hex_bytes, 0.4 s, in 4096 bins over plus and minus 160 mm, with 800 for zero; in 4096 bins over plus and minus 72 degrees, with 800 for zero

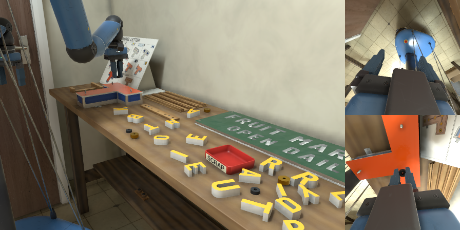R -255 247 1326, 0 100 0, 81 0 58, 17. L -680 253 1216, 0 100 0, 95 0 -32, 92. Base. Camera 360, 0 32 95, 100 1 0

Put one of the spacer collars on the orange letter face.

C548A682A800800800FFF800800800800800800049800800800
